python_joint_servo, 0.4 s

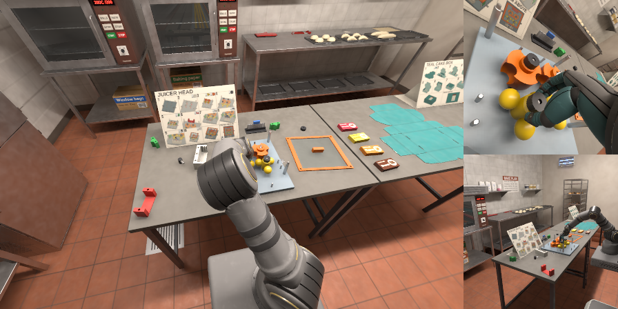R joints -48 38 -52 111 10 18 39, 527 -29 91, -2 1 -100, 78 -62 -2, 35, tips 13 15 104, 18 62 105, 4 64 106. Torso joints 591. Base. Head -12 47. Camera 17 143 713, 67 -14 -73, -20 -98 0
arm.servo_j([-0.838, 0.658, -0.914, 1.937, 0.176, 0.315, 0.675])
arm.gripper.move(0.035)
arm.move_thumb(0.013, 0.015, 0.104)
arm.move_index(0.018, 0.062, 0.105)
arm.move_middle(0.004, 0.064, 0.106)
torso.move(0.591)
base.move(0.000, 0.000, 0.000)
head.move(-0.202, 0.819)

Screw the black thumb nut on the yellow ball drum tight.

arm.servo_j([0.070, 0.392, -0.023, 2.018, 0.207, 0.095, -0.223])
